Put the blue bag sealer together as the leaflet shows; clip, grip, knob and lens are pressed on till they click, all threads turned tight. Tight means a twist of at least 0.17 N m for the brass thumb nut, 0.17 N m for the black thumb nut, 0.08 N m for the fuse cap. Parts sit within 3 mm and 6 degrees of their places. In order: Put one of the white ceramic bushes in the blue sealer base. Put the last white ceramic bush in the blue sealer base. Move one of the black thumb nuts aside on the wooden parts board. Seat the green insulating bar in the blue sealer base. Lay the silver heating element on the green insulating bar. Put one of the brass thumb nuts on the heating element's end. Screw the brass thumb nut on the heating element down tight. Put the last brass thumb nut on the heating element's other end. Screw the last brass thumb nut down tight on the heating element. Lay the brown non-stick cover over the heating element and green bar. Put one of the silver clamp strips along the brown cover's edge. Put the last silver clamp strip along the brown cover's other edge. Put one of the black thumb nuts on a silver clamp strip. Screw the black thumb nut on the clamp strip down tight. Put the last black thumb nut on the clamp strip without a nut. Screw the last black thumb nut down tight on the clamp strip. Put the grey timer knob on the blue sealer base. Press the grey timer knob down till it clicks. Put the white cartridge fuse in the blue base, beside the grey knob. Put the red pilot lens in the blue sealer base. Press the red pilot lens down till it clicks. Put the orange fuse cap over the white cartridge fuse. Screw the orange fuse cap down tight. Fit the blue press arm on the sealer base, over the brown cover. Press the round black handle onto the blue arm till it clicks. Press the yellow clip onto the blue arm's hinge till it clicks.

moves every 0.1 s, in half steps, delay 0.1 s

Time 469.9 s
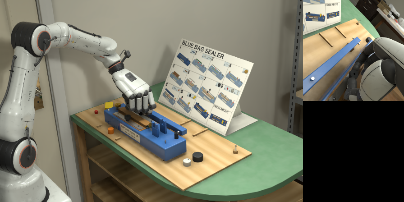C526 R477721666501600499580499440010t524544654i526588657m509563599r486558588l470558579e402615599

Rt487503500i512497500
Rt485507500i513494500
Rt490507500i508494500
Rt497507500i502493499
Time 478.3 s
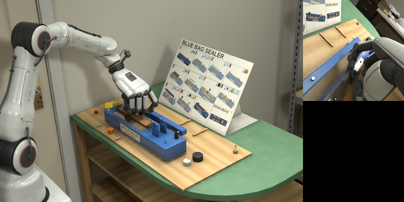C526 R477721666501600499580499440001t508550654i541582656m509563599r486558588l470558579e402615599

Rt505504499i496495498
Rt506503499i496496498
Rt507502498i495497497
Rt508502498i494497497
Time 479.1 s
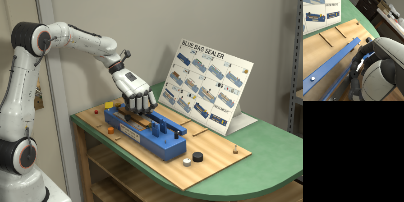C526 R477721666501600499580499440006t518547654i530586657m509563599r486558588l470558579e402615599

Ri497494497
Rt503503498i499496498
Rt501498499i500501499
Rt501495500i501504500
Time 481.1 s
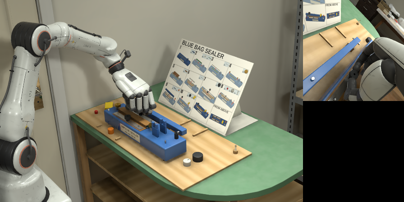C526 R477721666501600499580499440009t524545654i525588656m509562603r486557592l470555583e402615599

Rm500500496r500500496l501501496
Rm500500496r500500496
Rm500500496r500501496l500501497
Rm500500496r500501496l500501497
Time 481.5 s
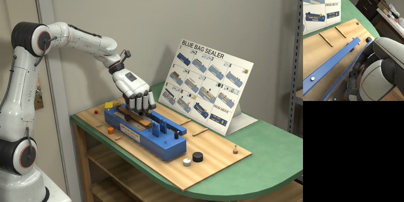C526 R477721666501600499580499440008t524545654i525587656m509562596r486557586l470557577e402615599

Rm500500496r500501496l500501497
Rm500500496r499501496l500501497
hold
Rm500502498r499502498l500501498
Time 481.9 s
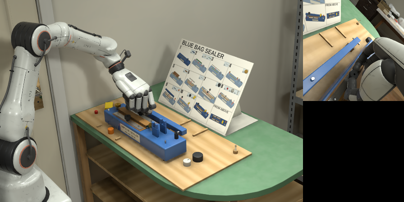C526 R477721666501600499580499440008t524545654i525587656m509562592r486558582l470558574e402615599

hold
hold
Rm500500499r500502499
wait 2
Rt500502499i500498499m500500502r500499502l500500501
Rt500496500i500504500m500500504r500498503l500499503
Rt498495500i502505500m500500505r500498504
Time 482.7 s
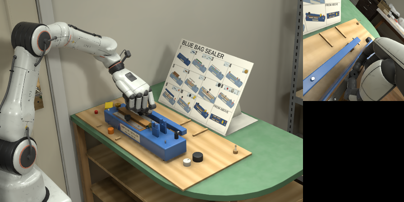C526 R477721666501600499580499440010t524545654i525588657m509564591r486560581l469559573e402615599

Rt493497500i507502500m500500504r500499503l501499503
Rt487502500i513498500m500500503r500500503
Rt485507500i514494500m500500502l501500502
Rt489508500i509493500m500500502r500500502
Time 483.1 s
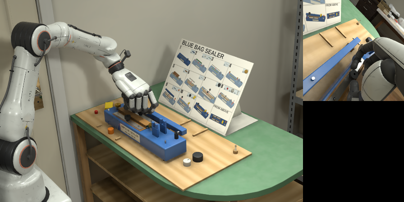C526 R477721666501600499580499440010t511544654i538588657m509563595r486559585l469558576e402615599

Rt497507499i502493499l501500502
Rt504507499i497492498m500500502r500499502
Rt506508499i495492498
Rt506505499
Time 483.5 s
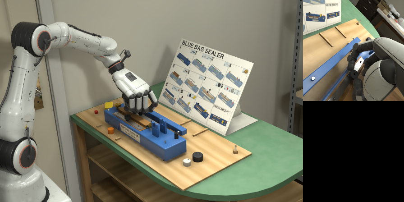C526 R477721666501600499580499440000t510552654i540581656m509563598r486558587l470558578e402615599

Rt505503499i495496498
Rt507502499m500500501
Rt508502498i494497497r500500501l500500501
Rt509502498i494497497
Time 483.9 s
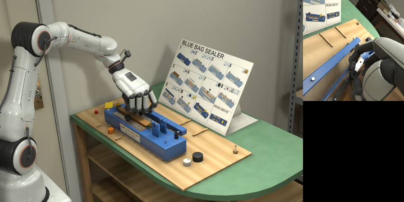C526 R477721666501600499580499440000t511551654i537582657m509563598r486558587l470558578e402615599

Rt510502498i493497497
Rt510503498i493496497
Rt509504498i494495497
Rt507505498
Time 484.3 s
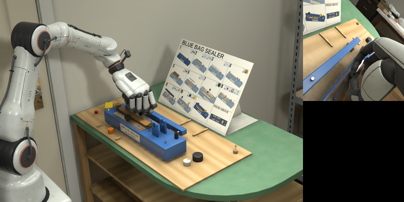C526 R477721666501600499580499440007t521547654i528586657m509563599r486558588l469558579e402615599

Rt502498500i498501500
Rt501495500i500504500
Rt500495500i501505500
Rt496497500i505503500
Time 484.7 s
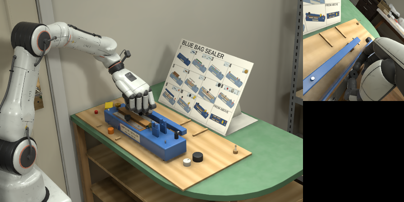C526 R477721666501600499580499440013t524542654i526590657m509563599r486558588l469558579e402615599

Rt489501500i510499500
Rt485505500i514494500
Rt486507500i511493500
Rt494507500i505493499
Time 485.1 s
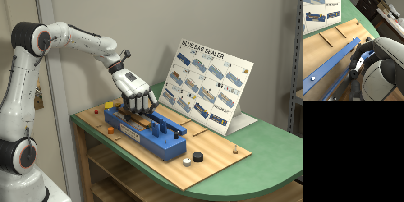C526 R477721666501600499580499440009t511545654i539587657m509563599r486558588l469558579e402615599

Rt501507499i498493498
Rt506508499i495492498
Rt507506499
Rt505503499i496496498
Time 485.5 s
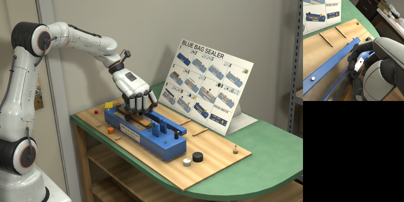C526 R477721666501600499580499440000t509553654i539580656m509563599r486558588l469558579e402615599

Rt506502499
Rt507502498i495497497
Rt508502498i494497497
Rt509502498i493498497
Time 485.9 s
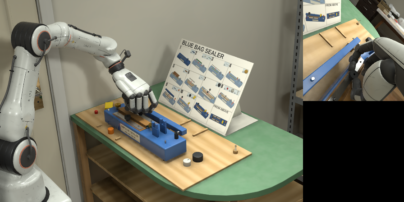C526 R477721666501600499580499440002t514550654i535583657m509563599r486558588l469558579e402615599

Rt509503498i493497498
Rt509503498i494496498
Rt508504498i496495498
Rt503498500i497501500
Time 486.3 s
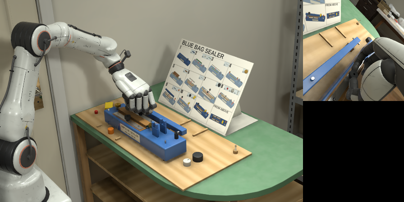C526 R477721666501600499580499440007t523547654i526586657m509563599r486558588l469558579e402615599

Rt502496500i499503500
Rt501494500i500505500
Rt498496500i503504500
Rt491499500i508501500
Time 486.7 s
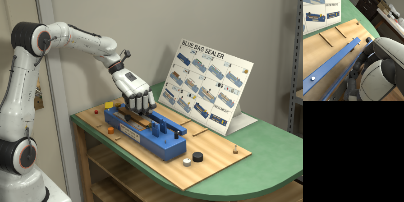C526 R477721666501600499580499440014t524542654i525590657m509563599r486558588l469558579e402615599

Rt486504500i513496500
Rt485507500i513493500
Rt491507500i508493500
Rt499507500i501493499
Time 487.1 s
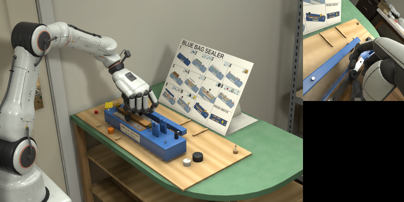C526 R477721666501600499580499440007t508546654i541586657m509563599r486558588l469558579e402615599

Rt504508499i496492498
Rt506508498i495492497
Rt506504499i496495498
Ri496497498
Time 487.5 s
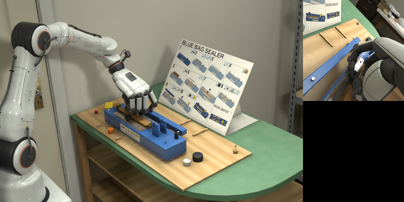C526 R477721666501600499580499440000t510553654i539580656m509563599r486558588l469558579e402615599

Rt506502499i495497498
Rt507501498i494498497
Rt509501498i494498497
Rt510502498i494497497
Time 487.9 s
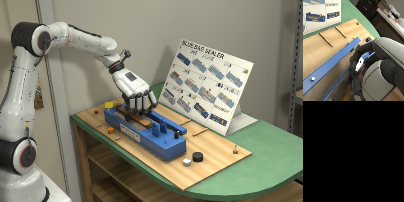C526 R477721666501600499580499440003t515549654i534584657m509563599r486558588l469558579e402615599

Rt510503498i494496498
Rt509504498i495495498
Ri496495498
Rt503497500i498502500
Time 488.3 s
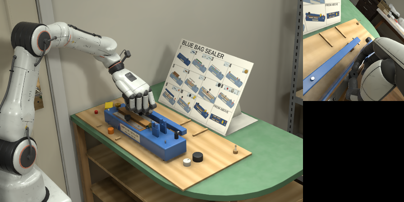C526 R477721666501600499580499440007t522546654i527586657m509563599r486558588l469558579e402615599

Rt501495500i499505500
Rt500495500i501505500
Rt494498500i505502500
Rt488502500i511498500
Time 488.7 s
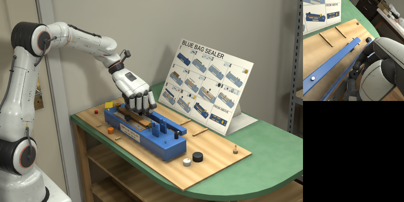C526 R477721666501600499580499440015t522541654i527591657m509563599r486558588l469558579e402615599

Rt484506500i514494500
Rt489507499i511493499
Rt496507500i504493499
Rt503508499i498493498
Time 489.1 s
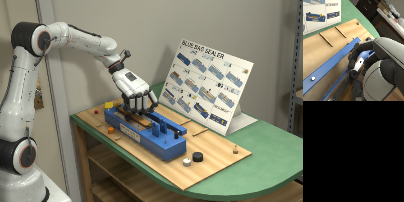C526 R477721666501600499580499440004t507549654i542584656m509563599r486558588l469558579e402615599

Rt506508499i495492498
Rt506505499
Rt505503499i496495498
Rt506502499i495496498
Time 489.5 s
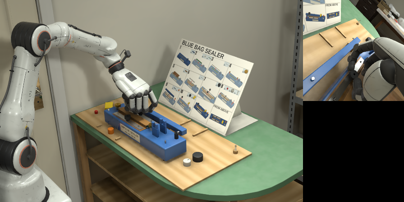C526 R477721666501600499580499440000t510552654i539581657m509563599r486558588l469558579e402615599

Rt507502498i494497497
Rt509501498i494498497
Rt510502498i494497497
Rt510503498i493496497
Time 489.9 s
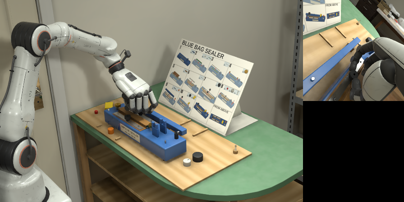C526 R477721666501600499580499440004t515549654i534585657m509563599r486558588l469558579e402615599

Rt509504498i494495498
Rt508505498
Rt504498500i498501500
Rt502496500i499504500
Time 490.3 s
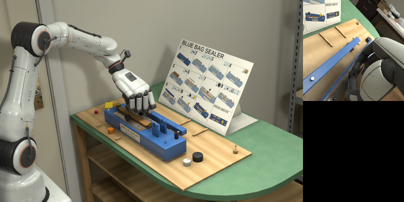C526 R477721666501600499580499440008t523546654i526587657m509563599r486558588l469558579e402615599

Rt500495500i499505500
Rt496496500i503503500
Rt490500500i509499500
Rt485505500i514495500
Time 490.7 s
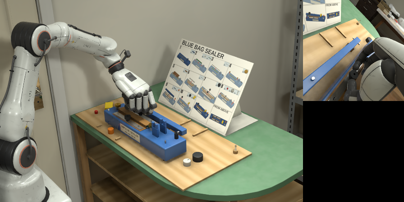C526 R477721666501600499580499440015t522541654i527591657m509563599r486558588l469558579e402615599

Rt486507500i513493500
Rt493507500i507493499
Rt500507499i500493498
Rt505508499i495492498
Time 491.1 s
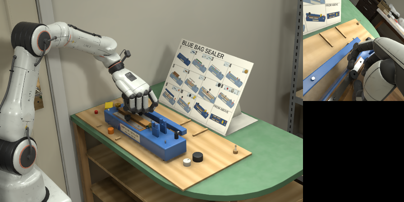C526 R477721666501600499580499440002t507550654i541582656m509563599r486558588l469558579e402615599

Rt506508499i495493498
Rt506504499i496495498
Rt506503499i496496498
Rt507502498i495497497
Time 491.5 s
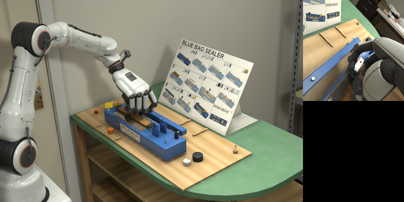C526 R477721666501600499580499440000t510552654i539581657m509563599r486558588l469558579e402615599

Rt508502498i494498497
Rt509502498i493497497
Rt509502498i493497498
Rt509503498i494496498
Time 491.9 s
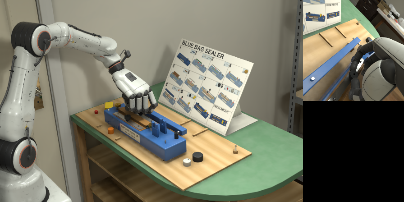C526 R477721666501600499580499440005t518548654i531585657m509563599r486558588l469558579e402615599

Rt508504498i495495498
hold
Rt502497500i498503500
Rt501494500i500506500
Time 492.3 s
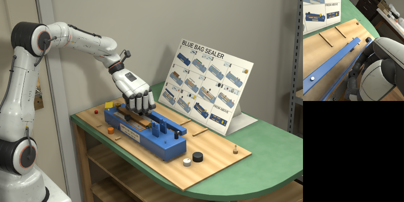C526 R477721666501600499580499440008t524546654i525587657m509563599r486558588l469558579e402615599

Rt499495500i502505500
Rt493498500i507502500
Rt486503500i512497500
Rt485506500i514493500
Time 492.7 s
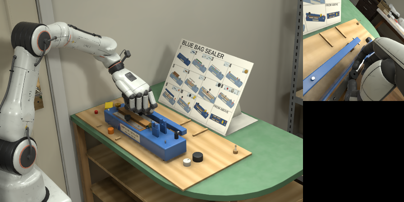C526 R477721666501600499580499440014t517542654i533591657m509563599r486558588l469558579e402615599

Rt489507499i509493499
Rt497507500i502493499
Rt503508499i497493498
Rt506508499i495492498
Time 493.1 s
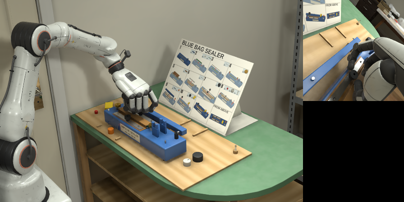C526 R477721666501600499580499440001t507550654i541582656m509563599r486558588l469558579e402615599

Rt506504499i496495498
Rt505502499i496496498
Rt506502499i495497498
Rt508501499i495498498
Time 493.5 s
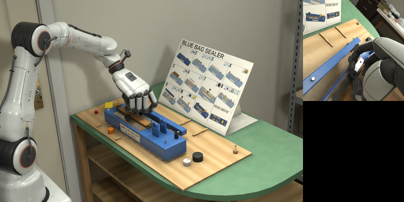C526 R477721666501600499580499440000t511552654i537581657m509563599r486558588l469558579e402615599

Rt509501498i494498497
Rt510502498i494497497
Rt510503498i494496498
Rt509504498i495496498
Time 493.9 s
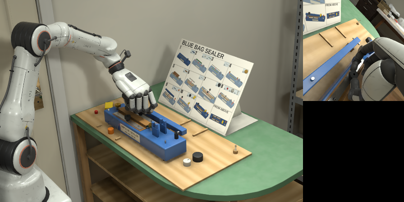C526 R477721666501600499580499440006t519547654i530586657m509563599r486558588l469558579e402615599

Ri496495498
Rt503498500i497502500
Rt501495500i499504500
Rt500495500i500505500
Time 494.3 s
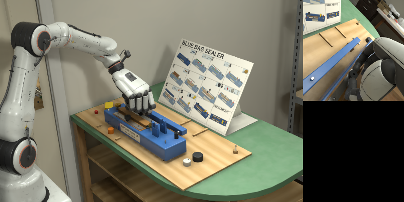C526 R477721666501600499580499440011t524544654i525589657m509563599r486558588l469558579e402615599

Rt496497500i505503500
Rt490501500i511499500
Rt485505500i514494500
Rt486507500i511493500
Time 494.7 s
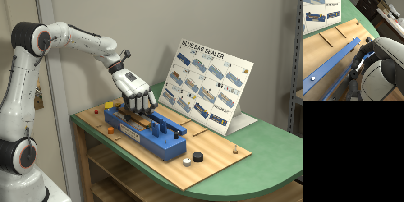C526 R477721666501600499580499440012t513543654i536589657m509563599r486558588l469558579e402615599

Rt494507499i505493499
Rt501508499i499493498
Rt506508499i495492498
Rt506506499i495494498
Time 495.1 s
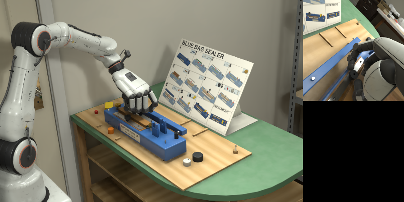C526 R477721666501600499580499440000t508552654i540581656m509563599r486558588l469558579e402615599

Rt506503499
Rt506502499i496496498
Rt507502498i495497497
Rt509501498i494497497
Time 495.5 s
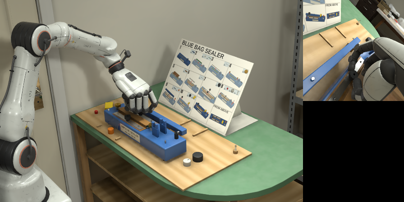C526 R477721666501600499580499440000t511551654i537582657m509563599r486558588l469558579e402615599

Rt510502498i494497497
Rt510503498i493496497
Rt510504498i494496497
Rt508505498i495495498
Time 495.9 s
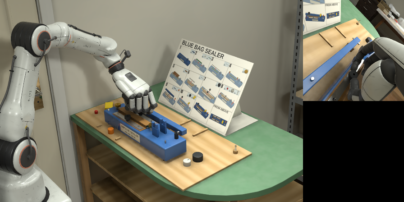C526 R477721666501600499580499440007t519547654i529586657m509563599r486558588l469558579e402615599

Rt504499500i497500500
Rt502496500i499503500
Rt501495500i500505500
Rt498496500i503503500
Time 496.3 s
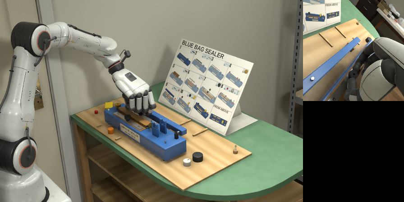C526 R477721666501600499580499440012t524543654i525590657m509563599r486558588l469558579e402615599

Rt491499500i508500500
Rt486504500i513496500
Rt485507500i513493500
Rt491507499i508493499
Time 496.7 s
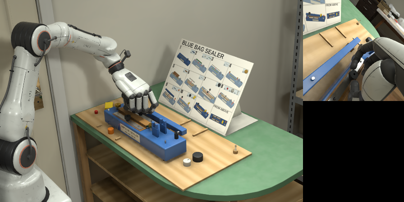C526 R477721666501600499580499440011t513544654i537589657m509563599r486558588l469558579e402615599

Rt498507499i501493498
Rt504508499i496493498
Rt507508499i495493498
Rt506504500
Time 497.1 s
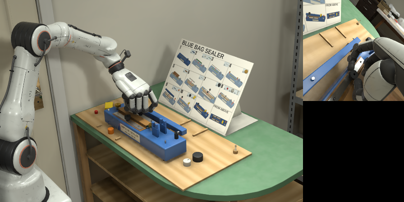C526 R477721666501600499580499440000t509553654i539581656m509563599r486558588l469558579e402615599

Rt506502499i496496498
Rt507502499i495497498
Rt508501498i494497497
Rt509502498i494497497
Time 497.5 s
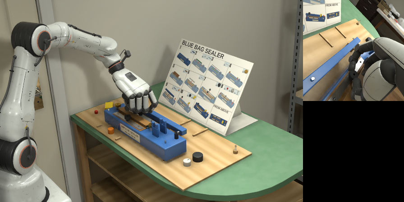C526 R477721666501600499580499440001t512551654i537582657m509563599r486558588l469558579e402615599

Rt509502498i493497497
Rt509503498i494496498
Rt508504498i495495498
Ri497495498
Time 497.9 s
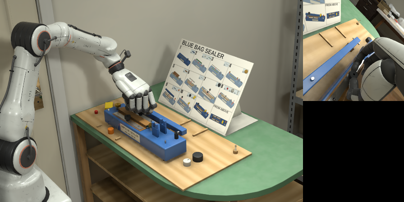C526 R477721666501600499580499440007t522547654i527586657m509563599r486558588l469558579e402615599

Rt503497500i498502500
Rt501494500i499505500
Rt500495500i501505500
Rt494497500i506503500
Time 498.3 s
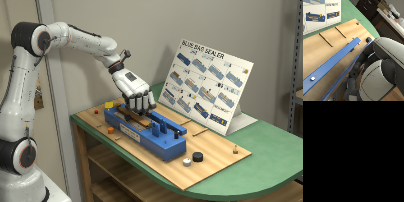C526 R477721666501600499580499440012t524543654i525589657m509563599r486558588l469558579e402615599

Rt488502500i511498500
Rt485506500i514494500
Rt488508500i510493500
Rt496507500i504493499
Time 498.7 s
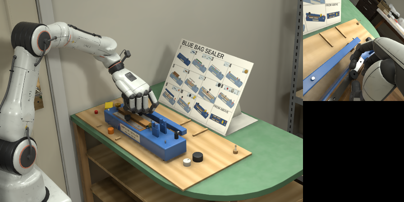C526 R477721666501600499580499440006t508547654i541586657m509563599r486558588l469558579e402615599

Rt502507499i497493498
Rt506508498i495492497
Rt506505499
Ri496496498
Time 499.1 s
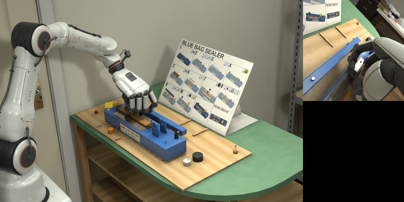C526 R477721666501600499580499440000t510553654i539580656m509563599r486558588l469558579e402615599

Rt506502499
Rt507501499i494498498
Rt509501498i494498498
Rt509502498i493498497
